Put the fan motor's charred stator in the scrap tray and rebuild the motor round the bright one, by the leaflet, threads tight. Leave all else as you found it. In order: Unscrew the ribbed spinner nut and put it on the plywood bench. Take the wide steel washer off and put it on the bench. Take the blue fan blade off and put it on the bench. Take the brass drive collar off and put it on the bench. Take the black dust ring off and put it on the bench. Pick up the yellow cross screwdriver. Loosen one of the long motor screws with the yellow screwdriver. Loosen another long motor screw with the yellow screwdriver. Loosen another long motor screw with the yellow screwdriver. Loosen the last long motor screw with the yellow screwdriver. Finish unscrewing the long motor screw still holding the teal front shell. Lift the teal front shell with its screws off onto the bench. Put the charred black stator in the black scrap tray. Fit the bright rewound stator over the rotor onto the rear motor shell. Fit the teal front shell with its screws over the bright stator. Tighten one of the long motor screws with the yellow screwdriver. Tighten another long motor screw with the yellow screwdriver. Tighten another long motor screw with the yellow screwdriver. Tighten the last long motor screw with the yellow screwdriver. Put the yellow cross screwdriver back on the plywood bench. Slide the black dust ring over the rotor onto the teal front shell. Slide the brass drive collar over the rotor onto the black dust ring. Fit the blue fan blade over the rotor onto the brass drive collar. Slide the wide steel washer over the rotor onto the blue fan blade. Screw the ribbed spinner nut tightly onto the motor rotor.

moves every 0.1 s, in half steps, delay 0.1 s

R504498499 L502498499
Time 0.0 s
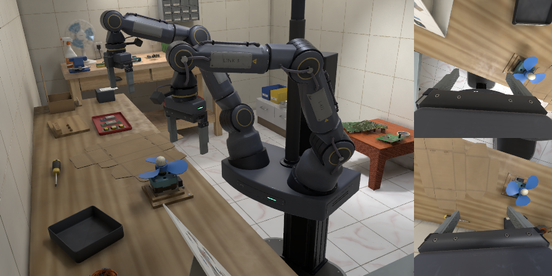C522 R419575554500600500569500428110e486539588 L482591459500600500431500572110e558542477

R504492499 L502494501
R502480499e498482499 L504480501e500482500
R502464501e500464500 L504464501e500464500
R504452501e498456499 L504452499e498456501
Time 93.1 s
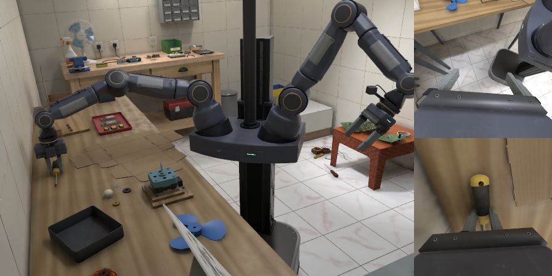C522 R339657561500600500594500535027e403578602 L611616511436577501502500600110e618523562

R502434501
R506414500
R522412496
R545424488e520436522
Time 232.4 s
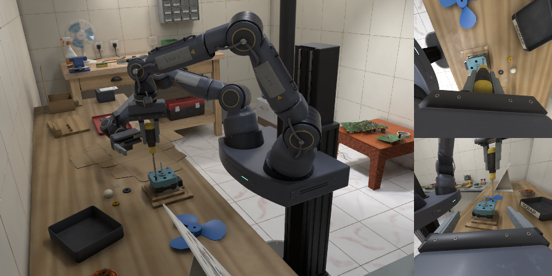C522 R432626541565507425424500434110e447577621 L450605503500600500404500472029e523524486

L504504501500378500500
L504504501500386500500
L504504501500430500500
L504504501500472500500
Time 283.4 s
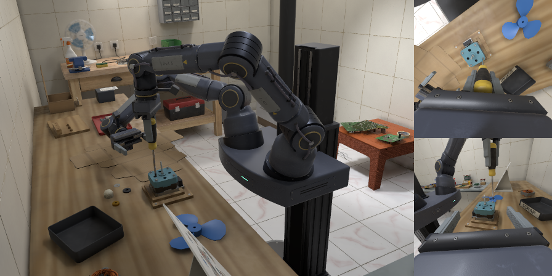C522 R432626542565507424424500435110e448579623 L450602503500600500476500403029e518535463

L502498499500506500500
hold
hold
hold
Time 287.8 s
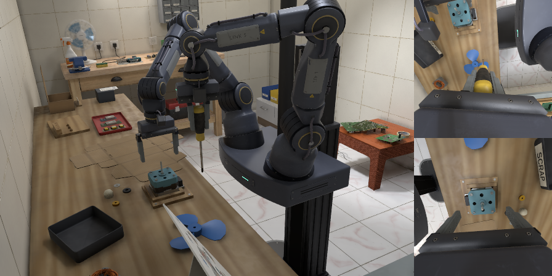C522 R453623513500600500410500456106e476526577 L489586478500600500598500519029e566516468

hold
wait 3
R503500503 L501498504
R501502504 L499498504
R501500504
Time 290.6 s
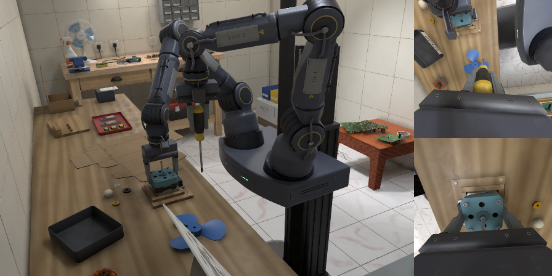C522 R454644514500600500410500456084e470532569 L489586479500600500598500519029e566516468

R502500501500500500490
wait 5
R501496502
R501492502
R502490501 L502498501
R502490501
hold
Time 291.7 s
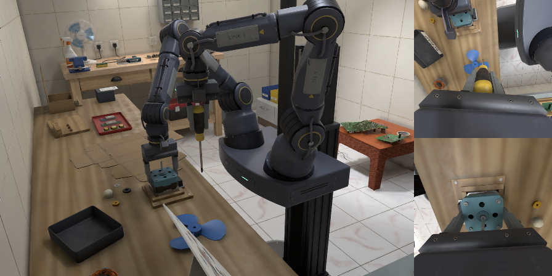C522 R454643514500600500410500456084e470531570 L489586479500600500598500519029e566516468

hold
R500496500
hold
hold
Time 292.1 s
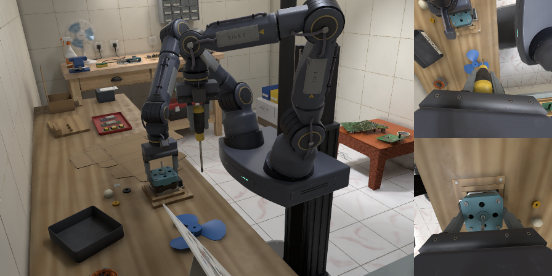C522 R454643514500600500410500456084e471531570 L489586479500600500598500519029e566516468

R502498501
R502496501
R502484501
R501470502
R501454502e510488522
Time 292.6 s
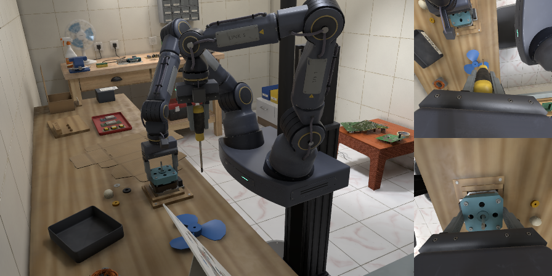C522 R454640514500600500410500456084e472530571 L489586479500600500598500519029e566516468

R502444501e513486526
R501436502
R501436502
R502438499
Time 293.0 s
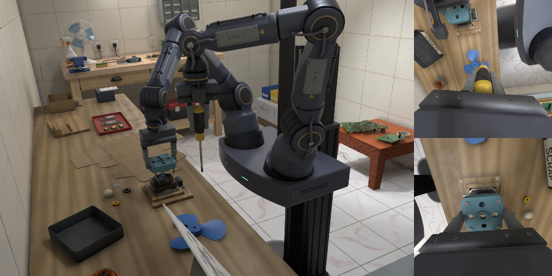C522 R454627514500600500410500456084e475526577 L489586479500600500598500519029e566516468

R502438499
R502438499
R499444502
R487468507500492500500
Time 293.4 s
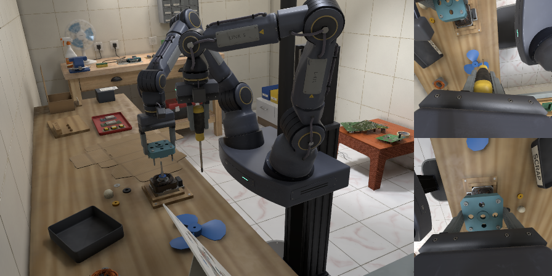C522 R454615514500600500410500456084e480523580 L489586479500600500598500519029e566516468

R473492515500482500500
R449508528500466500500
R425516538500452500500
R415522545500444500500
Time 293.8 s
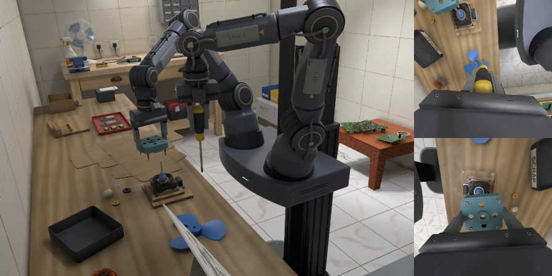C522 R443615519501600500423501436084e476526583 L489586479500600500598500519029e566516468

R409526548501440502500e452534521
R409528546501438502500
R407532547500436500500
R411534546500438500500
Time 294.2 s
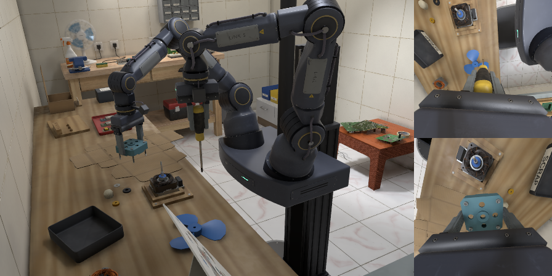C522 R423622529501600500459501409084e465533587 L489586479500600500598500519029e566516468

R409534548501438502500
R409532546499438502500
R409532546498436501500
R412534543500438500500
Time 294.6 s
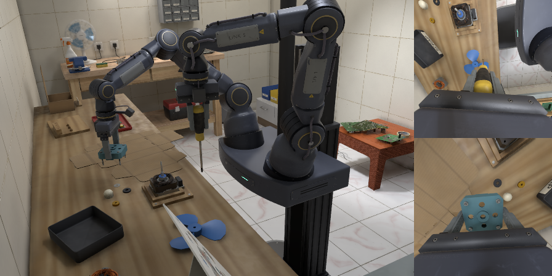C522 R403630539501600500505500400084e455544590 L489586479500600500598500519029e566516468

R416536542501442502500
R434544534501454502500
R455554524501468502500
R478564512501482502500
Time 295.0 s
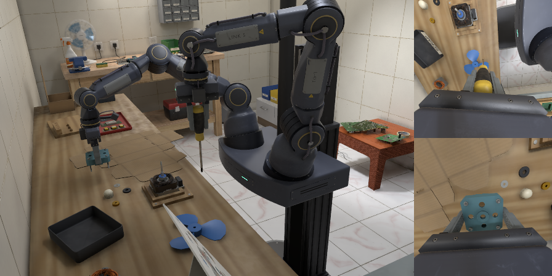C522 R387640546501600500538500408084e447557590 L489586479500600500598500519029e566516468

R495564503e482538501
R502550499
R504534499
R504526499
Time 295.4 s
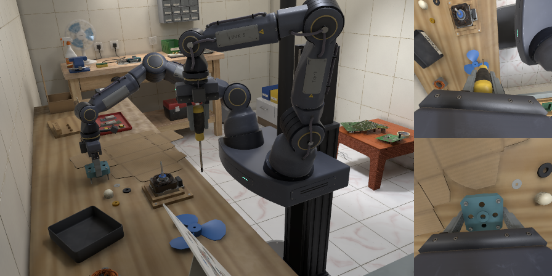C522 R386651546500600500541500409084e445562590 L489586479500600500598500519029e566516468

R502524501
R502520499
R502518499
hold
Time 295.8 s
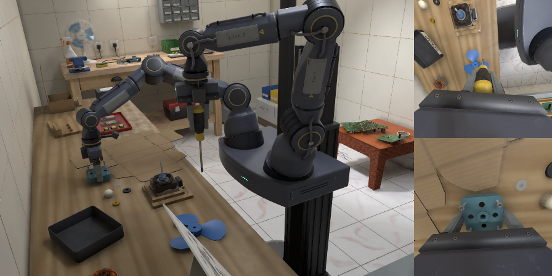C522 R387657546500600500541500409084e443566590 L489586479500600500598500519029e566516468

hold
hold
hold
hold
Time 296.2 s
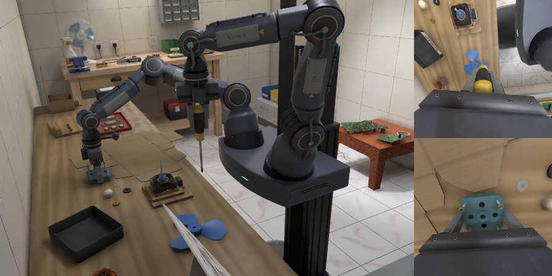C522 R387657546500600500541500409084e443566590 L489586479500600500598500519029e566516468

R502502501500500500522
hold
hold
hold
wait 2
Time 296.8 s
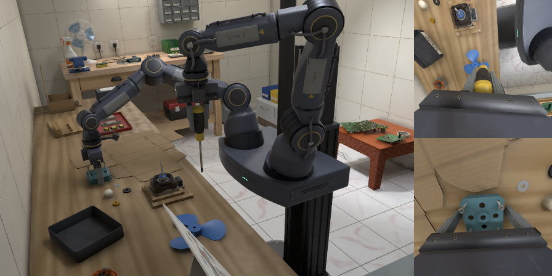C522 R387658546501600500541500409106e443566590 L489586479500600500598500519029e566516468

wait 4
R501496498
hold
R502498499
hold
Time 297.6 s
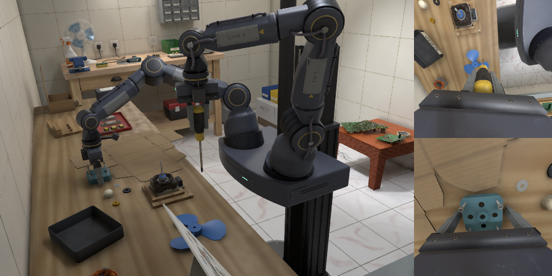C522 R387657546500600500541500409106e443566589 L489586479500600500598500519029e566516468

hold
R502484499
R502464499
R504436499
R510420497500500500494
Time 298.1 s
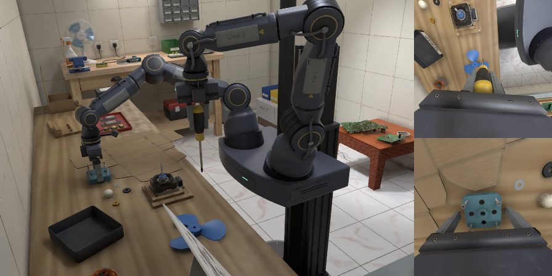C522 R387650546500600500541500409106e445562590 L489586479500600500598500519029e566516468

R533426485500498500500
R560444470
R579456461e529450507
R585464460
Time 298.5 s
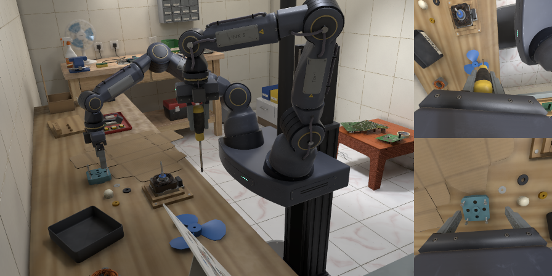C522 R397637541500600500542500409100e451551591 L489586479500600500598500519029e566516468

R588466459
R590466458
R588468459499498498500
R590466456
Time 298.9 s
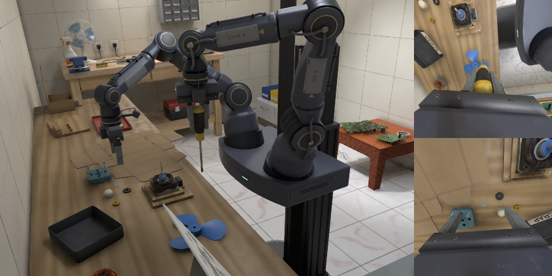C522 R416631532500600500542500409100e458541591 L489586479500600500598500519029e566516468

R590468456500498500500
R588470459
R592476456e524478488
R590486458
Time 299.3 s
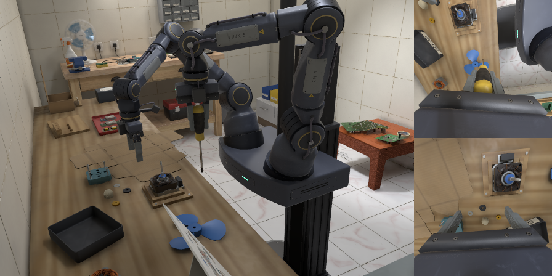C522 R435624522500600500543500410100e465534588 L489586479500600500598500519029e566516468

R588492459499498498500
R579494463
R559498472
R535498485
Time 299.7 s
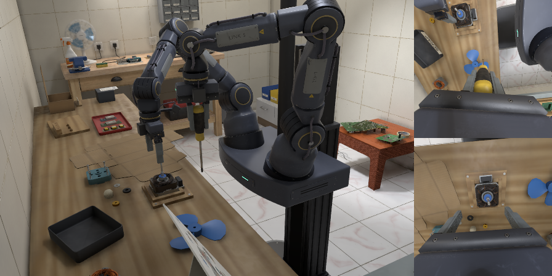C522 R452623515500600500543500410100e468531584 L489586479500600500598500519029e566516468

R517498494
hold
hold
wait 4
R502514501
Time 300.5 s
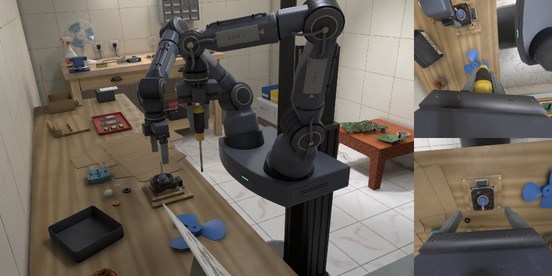C522 R454623514501600500544500410100e468531583 L489586479500600500598500519029e566516468

R502534501
R502556501
R502572501
R502576501
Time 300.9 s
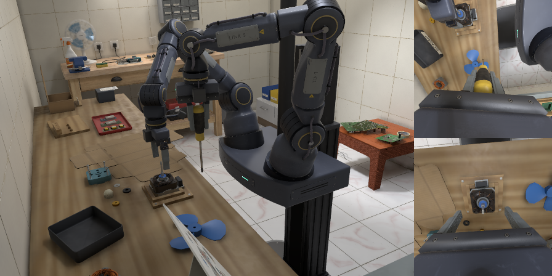C522 R454632514501600500544500410100e465534579 L489586479500600500598500519029e566516468

R502572501e471532476
R502554501
R502536501
R502516499
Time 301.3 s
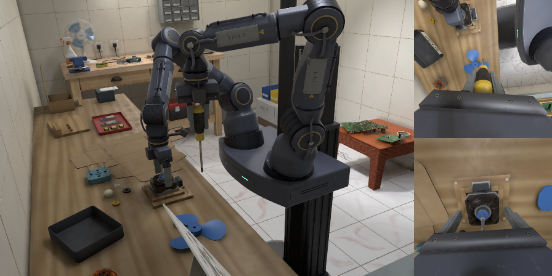C522 R454646514501600500543500410100e460540575 L489586479500600500598500519029e566516468

hold
hold
R501498502500500500460
R501498502500500500460
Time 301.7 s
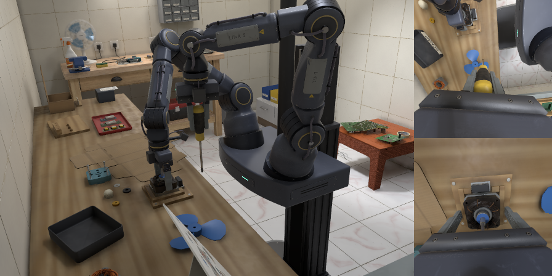C522 R454648514501600500544500410100e460540575 L489586479500600500598500519029e566516468

R501498502500500500460
R502498501500500500460
R502498501500500500460
R502498499500500500490
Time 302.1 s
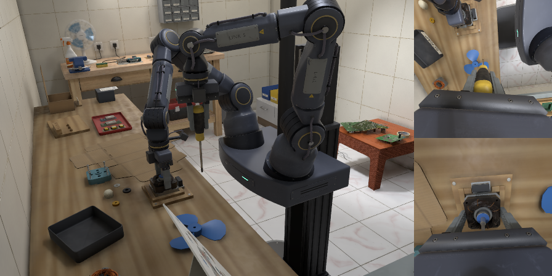C522 R454648514501600500544500410077e460540575 L489586479500600500598500519029e566516468

R502498499500500500490
R502498499500500500490
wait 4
R501488502
R501474502
R502456501
R502442499
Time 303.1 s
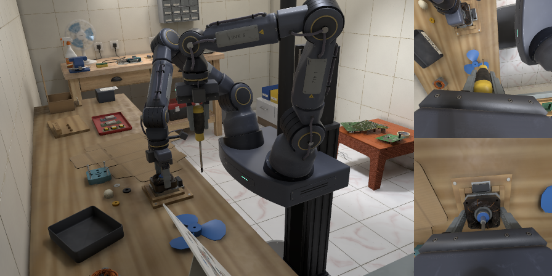C522 R454645514501600501544500410077e462538576 L489586479500600500598500519029e566516468

R502432499
R500436500
R502440499
R501440502
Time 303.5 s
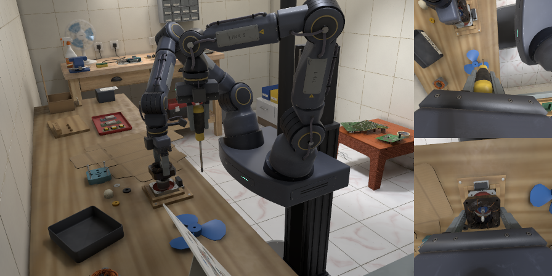C522 R454632514501600500544500410077e466533580 L489586479500600500598500519029e566516468

R501438502
R502440501e513488517
R502442499
R501444502
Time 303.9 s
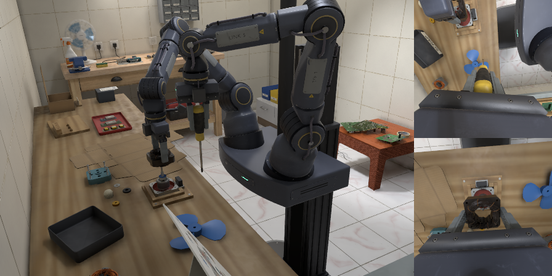C522 R454620514501600500544500410077e470530584 L489586479500600500598500519029e566516468

R497464511
R492482525
R481490548
R472486569
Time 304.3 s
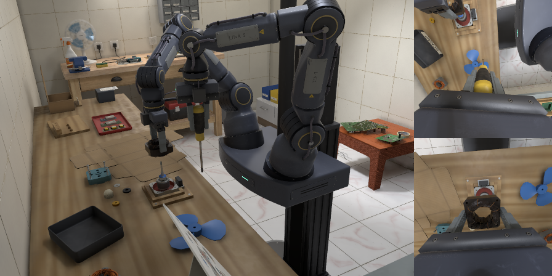C522 R453615517501600500544500410077e473528589 L489586479500600500598500519029e566516468

R468484583501500502500
R467484589
R463482590
R462482592
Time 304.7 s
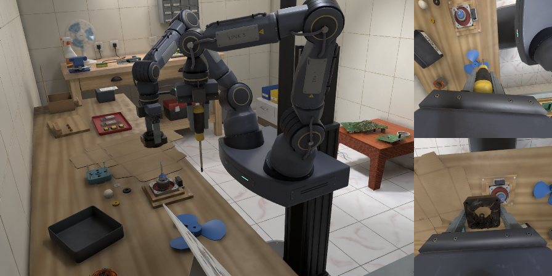C522 R446613533501600500544500410077e478525598 L489586479500600500598500519029e566516468

R464484592
R464484592
R468484585
R470484576
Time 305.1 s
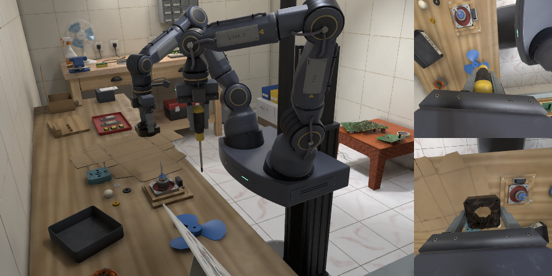C522 R437610555501600500544500410077e487522609 L489586479500600500598500519029e566516468

R479486555
R488488534
R497492513
hold
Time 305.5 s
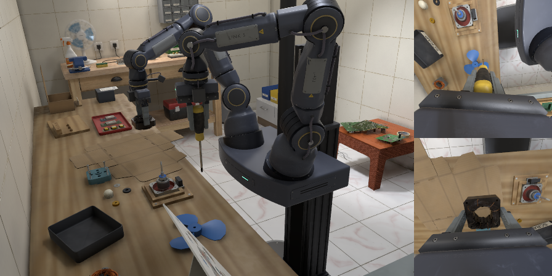C522 R432609565501600500544500410077e490522611 L489586479500600500598500519029e566516468

R502494499
hold
hold
B500503506
B501507517
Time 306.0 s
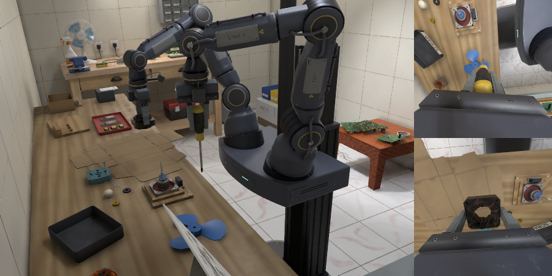C522 R432609565501600500544500410077e489522610 L490586478500600500598500520029e567516467

B502512529
B502517539
B502522550
B502526558
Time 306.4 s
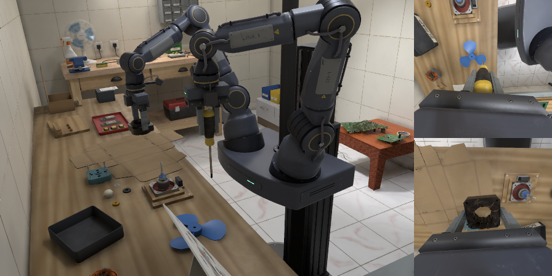C522 R434609543501600500554500416077e485522595 L500586464500600500595500531029e578516462

B503529565
B503532572
B503533576
B502534578
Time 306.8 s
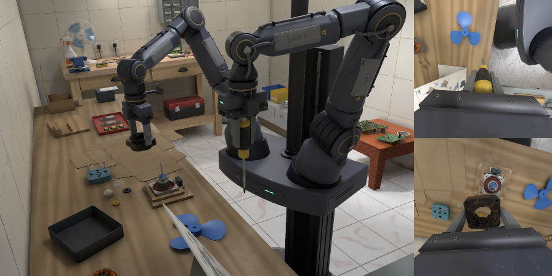C522 R441609510501600501568500427077e482522574 L521586444500600500588500547029e595516458

B502534578
B502533576
B503532574
B503529568
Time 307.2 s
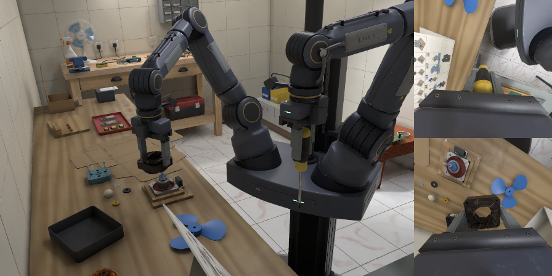C522 R462609467500600501585500447077e486522536 L556586424500600500573500569029e627516456

B502526560
B502522551
B502518542
B502514532
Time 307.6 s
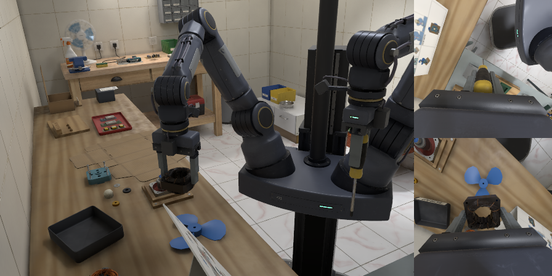C522 R480609443500600501592500461077e492522515 L579586416500600500561500579029e644516459

B501509520
hold
hold
hold
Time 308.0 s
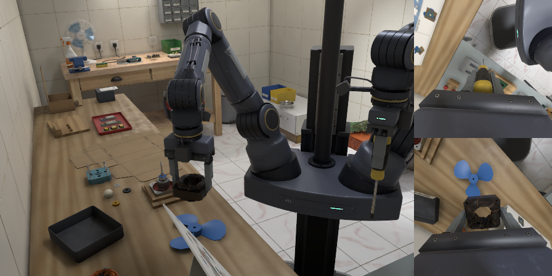C522 R484609438500600501594500465077e494522511 L585586415500600500558500581029e648516460

hold
hold
hold
hold
R489498505500502500500
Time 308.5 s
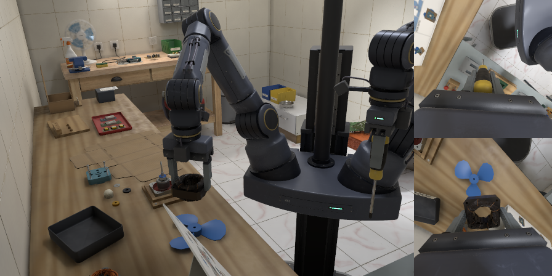C522 R484609438500600501594500465077e494522511 L585586415500600500558500581029e648516460

R471504509500506500500
R446514514500512500500
R424522520500516500500
R409526524500520500500
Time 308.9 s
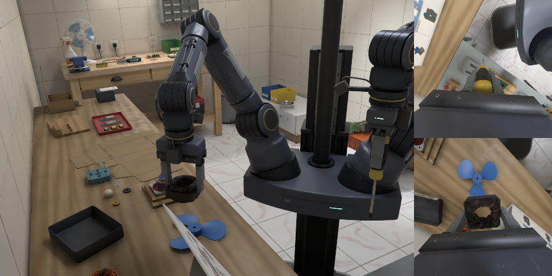C522 R475612440500600501591500459077e492523510 L585586415500600500558500581029e648516460

R405528525498520501500
R403528525499520502500
R405528525501520502500
R403528525500522500500
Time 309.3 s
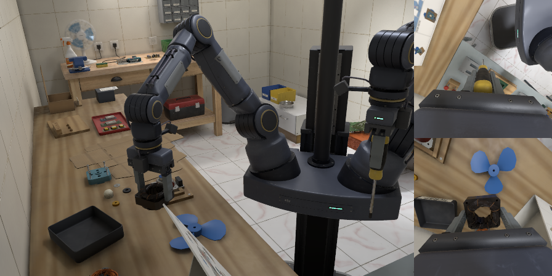C522 R454619445500600500584500446077e486528508 L584586415500600500558500581029e648516460

R405530525500520500500
R405528525501520502500
R403528525501520502500e451546488
R405528525500520500500
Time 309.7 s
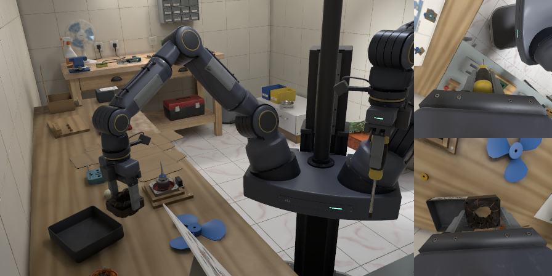C522 R433627450500600501575500433077e476536505 L584586415500600500558500581029e648516460

R407528524498520501500
R408526522499520502500
R418522519501518502500
R440514516500514500500
